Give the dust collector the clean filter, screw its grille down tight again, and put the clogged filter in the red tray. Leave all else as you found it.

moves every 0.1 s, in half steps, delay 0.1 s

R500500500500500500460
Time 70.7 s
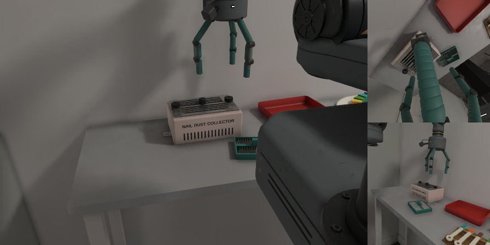C526 R526560446499600500599501513128e541457398

R501502503500522500460
R503504503501554498460
R505508504501580498460
R505510504502592501460
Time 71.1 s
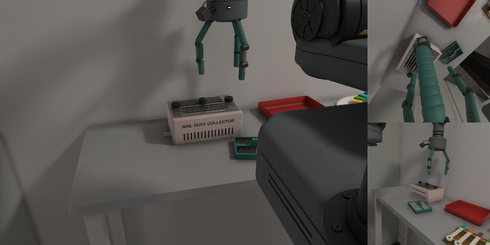C526 R526561447500600500599500486113e540457399

R503512503502598501460
R503512503500600500460
R503512503500598500460
R501512503500598500462
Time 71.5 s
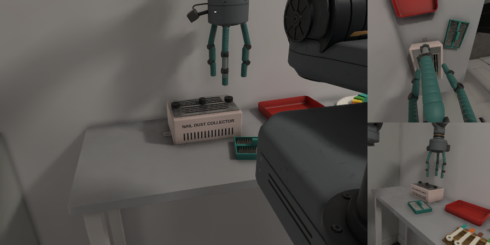C526 R527563448500600500564500423077e539459399

R502512501501600498500
R504512501503600499500
R503512503502598501500
R502512501500598500500
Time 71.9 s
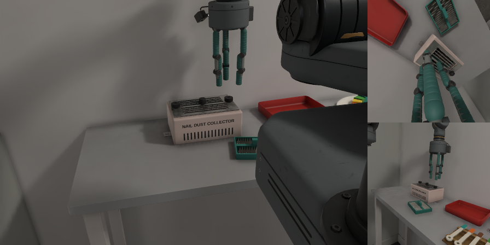C526 R527566448500600500495500400044e537460400

R502514501500600500500
R501514503503600499500
R503514503501594498500
R501514503500586500500
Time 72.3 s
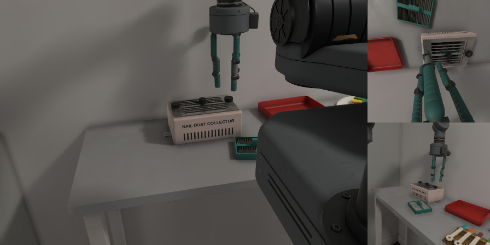C526 R528569449500600500428500430044e536463400

R502512501500560500500
R502506501500528500500
R500502500
hold
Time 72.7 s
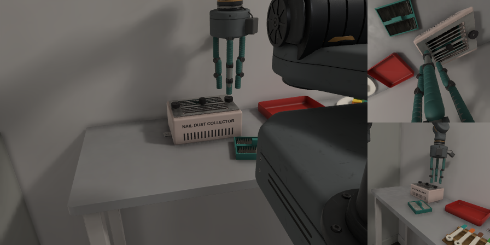C526 R528571449500600500408499461044e535465401

hold
R500504500500500500492
R500520500
R500538500
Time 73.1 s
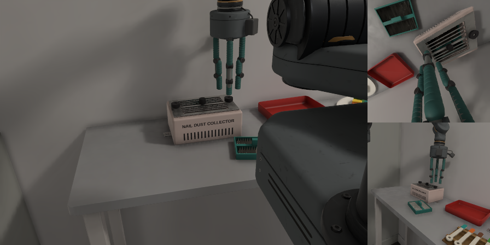C526 R528572449500600500408500461041e535465401

R500538500
R500528500
R500514500
hold
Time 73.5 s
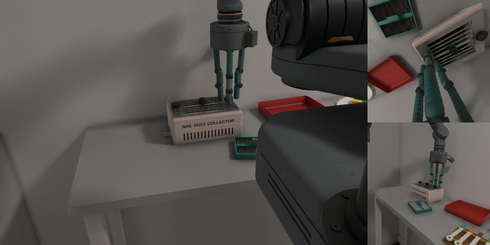C526 R528579449500600499408499461036e535469404

hold
R500500500503500499480
hold
R500498500500500500500
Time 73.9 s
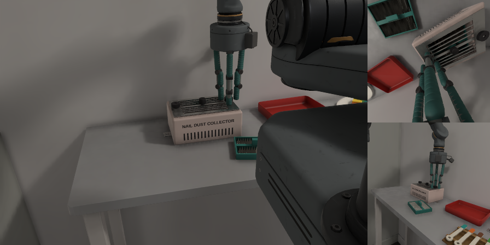C526 R528579449500600500408500461031e534469404

hold
hold
hold
hold
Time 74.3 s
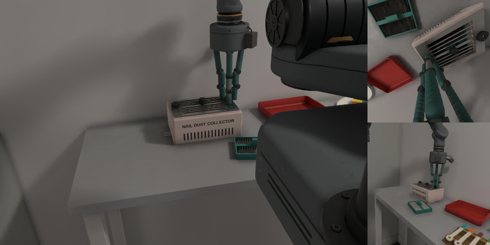C526 R528579449500600500408500460023e534469403

R502500501500500500490
R502500501500492500500
R502500501500454500500
R502500501500412500500
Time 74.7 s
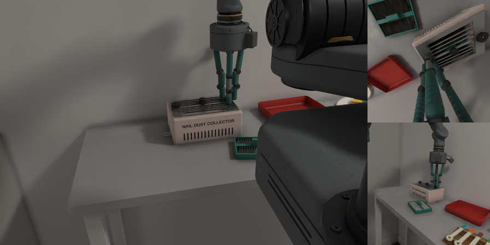C526 R528579449500600500411500455022e534469404

R502500501500392500500
R502500501500388500500
R502500501498388499500
R501500503498388499500
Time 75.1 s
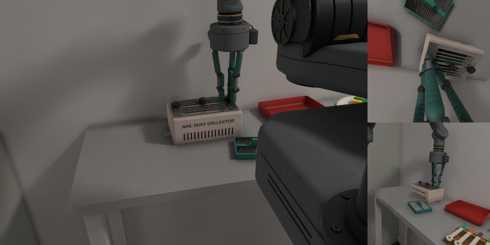C526 R528579449499600500469500405022e536467405

R501500503500388500500
R501500503500386500500
R501500503500386500500
R501500503500388500500
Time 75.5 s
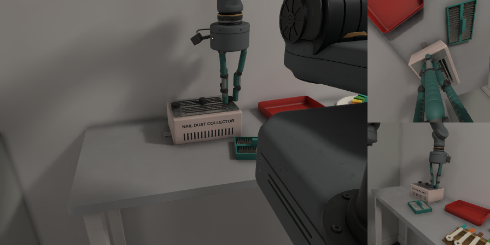C526 R528579449499600500551500414022e537466406

R501500503501388498500
R499498502501388498500
R499500504501388498500
R499500504501388498500
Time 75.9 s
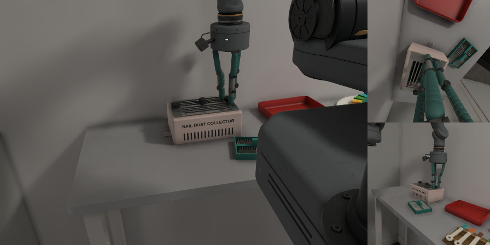C526 R528579449499600500598501479022e539465407

R499500504501388498500
R499500504501386498500
R499498504501386498500
R499498504501388498500
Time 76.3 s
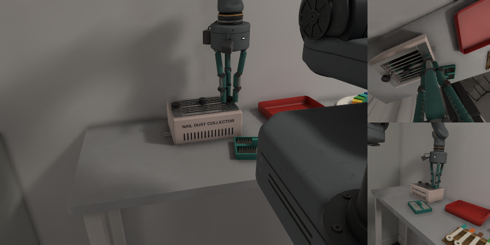C526 R528579449499600500581501559022e541465408

R499498504501388498500
R497500503501388498500
R497500503501388498500
R497498501501386498500
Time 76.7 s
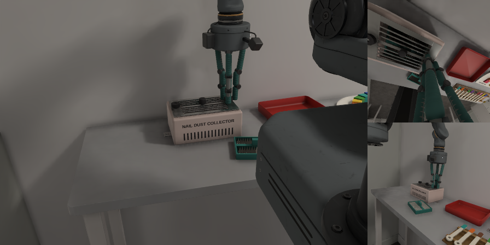C526 R528579449499600500511500599022e543465409

R497498501501386498500
R497498501501388498500
R497498501501390498500
R497500501501398498500
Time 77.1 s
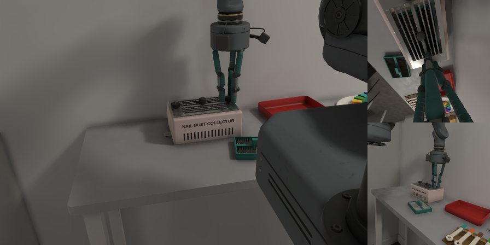C526 R528579449499600500433500574022e545465409

R499500502501434498500
hold
hold
hold
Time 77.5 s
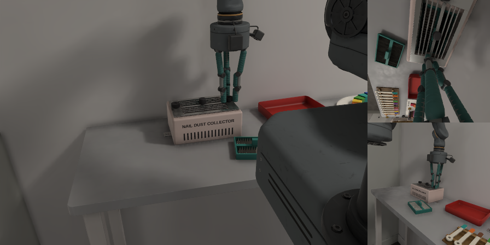C526 R528579449500600500410500543022e546465409

R499500502501500498510
R499500502501500498508
hold
hold
hold
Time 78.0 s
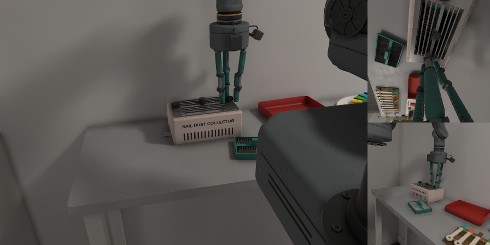C526 R528579449500600500409500543030e545466409

hold
R500500500500526500500
R500500500500570500500
R501500498500600500500
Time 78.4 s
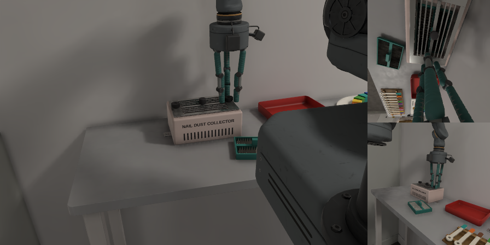C526 R528579449500600500417500555030e545466409

R501500498502610501500
R498500499502612501500e486496497
R500500500500612500500
R500500500500610500500
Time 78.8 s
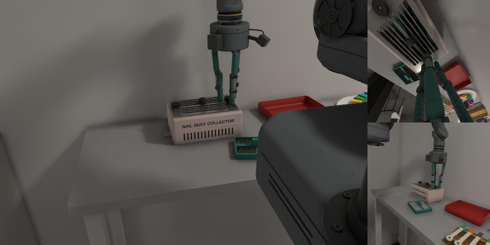C526 R528579449500600500484500599030e543465409

R500500500500610500500
R501500498500610500500
R500500500500610500500
R500500500502612501500
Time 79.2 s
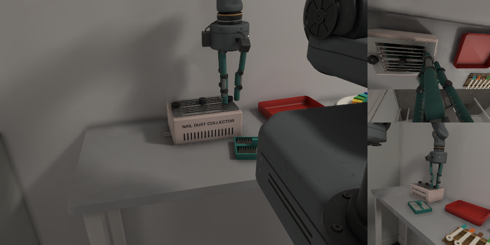C526 R528579449500600500562500579030e542465409

R500500500502612501500
R501500498500610500500
R500500500500610500500
R500500500500612500500
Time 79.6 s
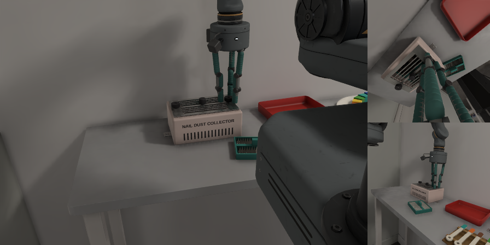C526 R528579449500600500600500507030e540465408

R500500500500612500500
R500500500501610498500
R500500500501610498500
R500500500502612501500
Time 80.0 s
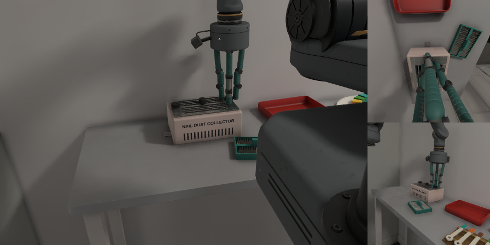C526 R528579449500600500572500431030e538466407

R500500500502612501500
R500498500500610500500
R500500500500610500500
R500500500501612498500
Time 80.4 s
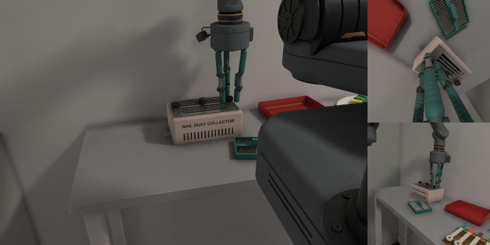C526 R528579449499600500496500400030e537466406

R500500500501612498500
R500500500500610500500
R500500500502610501500
R500500500500586500500
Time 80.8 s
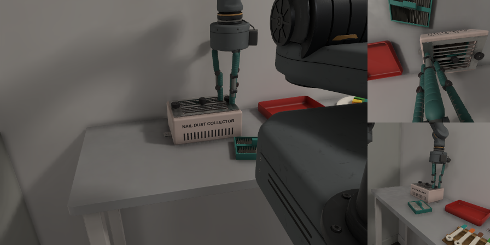C526 R528579449500600500424500436030e535468405

R500500500500542500500
hold
hold
R500500500501500498489
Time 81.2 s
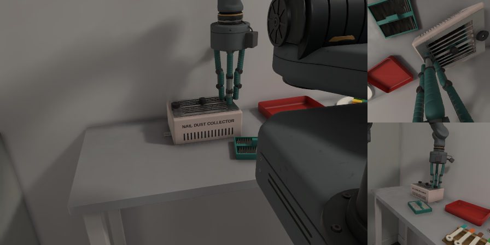C526 R528579449500600500408500460030e535468404

hold
hold
hold
hold
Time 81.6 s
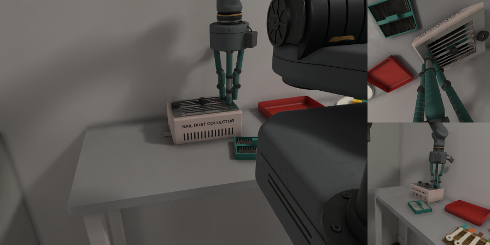C526 R528579449500600500408500461024e535468404

hold
R502500501500474500500
R502498501500430500500
R502498501500400500500
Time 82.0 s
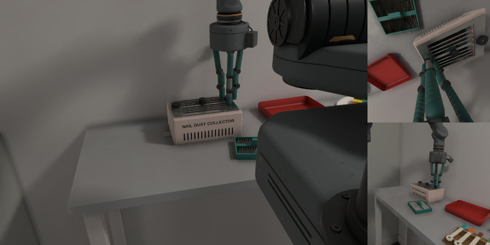C526 R528579449500600500415500448023e535468404

R502498501498390499500
R502498501498388499500
R502498501498388499500
R501498503500388500500
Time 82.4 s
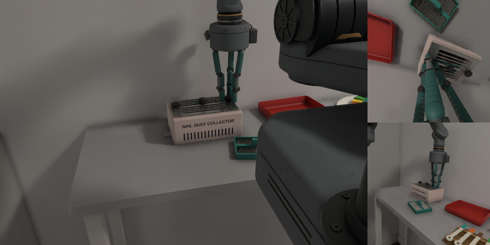C526 R528579449500600500480500402023e536467405

R501498503500388500500
R501498503500388500500
R501498503500388500500
R501498503500388500500
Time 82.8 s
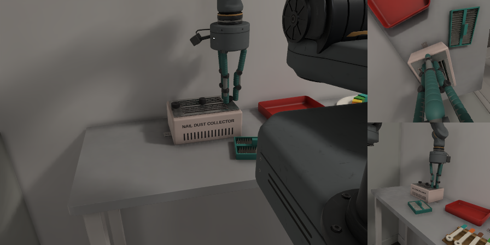C526 R528579449500600500559500420023e538466406

R499498502498388499500
R499498502498388499500
R499498502500388500500
R499496502500388500500
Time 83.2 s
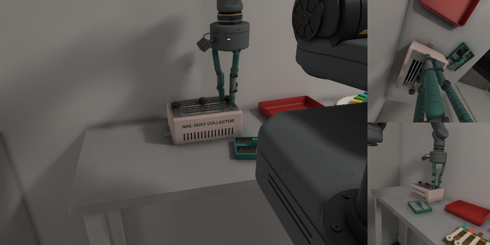C526 R528579449500600500600500490023e540465408

R499496502500390500500
R499496502500390500500
R499496502500388500500
R499496502500388500500e500500500
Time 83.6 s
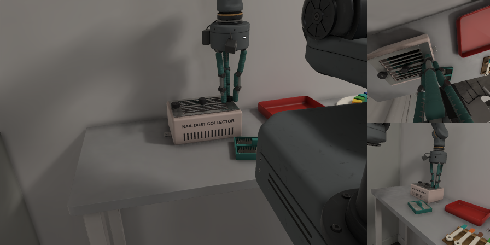C526 R528579449500600500574500567023e542465408

R499496502500388500500
R499496502501388498500
R499496502501390498500
R499496502500390500500
